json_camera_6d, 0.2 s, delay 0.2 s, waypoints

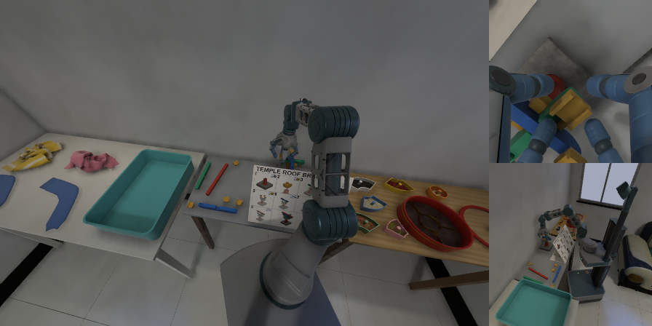R 207 -38 889, -2 68 73, 18 -72 67, 53, tips 0 -36 157, 35 0 157, 0 36 158, -35 0 157. Base. Head -15 48. Camera 1551, 0 -67 -74
{"arm": {"position": [0.207, -0.038, 0.889], "rotation": [-0.983, -0.145, 0.112, 0.183, -0.719, 0.670], "gripper": 0.053, "thumb": [0.000, -0.036, 0.157], "index": [0.035, 0.000, 0.157], "middle": [0.000, 0.036, 0.158], "ring": [-0.035, 0.000, 0.157]}, "base": [0.000, 0.000, 0.000], "head": [-0.263, 0.837]}

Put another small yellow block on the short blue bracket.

{"arm": {"position": [0.197, -0.065, 0.860], "rotation": [-0.984, -0.143, 0.102, 0.174, -0.714, 0.678], "gripper": 0.053, "thumb": [0.000, -0.036, 0.158], "index": [0.036, 0.000, 0.157], "middle": [0.000, 0.037, 0.157], "ring": [-0.036, 0.000, 0.157]}, "base": [0.000, 0.000, 0.000], "head": [-0.262, 0.837]}
